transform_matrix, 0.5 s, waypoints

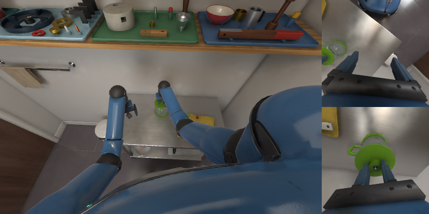R 641 -237 149, 20 -1 -98, 4 100 0, 35. L 531 31 268, 0 0 -100, 0 100 0, 94. Base. Camera 96 -25 958, 51 -19 -84, -35 -94 0
right matrix: -0.979 0.041 0.198 0.641 0.039 0.999 -0.011 -0.237 -0.199 -0.003 -0.980 0.149; gripper: 0.035
left matrix: -1.000 0.000 0.000 0.531 0.000 1.000 0.000 0.031 0.000 0.000 -1.000 0.268; gripper: 0.094
base: 0.000 0.000 0.000

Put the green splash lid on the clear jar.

right matrix: -0.979 0.041 0.200 0.640 0.039 0.999 -0.011 -0.237 -0.201 -0.003 -0.980 0.131; gripper: 0.025
